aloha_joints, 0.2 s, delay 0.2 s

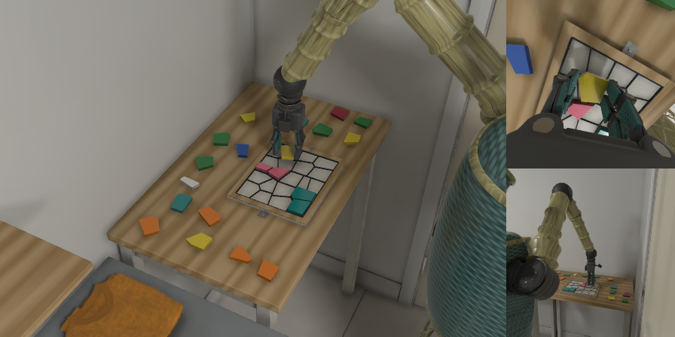R joints 139 -12 -7 111 27 -30 54, 695 -208 54, 0 -1 -100, -97 -26 0, 49. Torso joints 635. Base. Camera 28 978 1173, 41 -63 -66, -84 -55 -1
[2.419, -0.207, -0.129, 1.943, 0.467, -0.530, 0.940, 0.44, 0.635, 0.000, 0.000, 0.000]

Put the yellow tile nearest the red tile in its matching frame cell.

[2.422, -0.238, -0.117, 1.950, 0.510, -0.539, 1.009, 0.42, 0.635, 0.000, 0.000, 0.000]
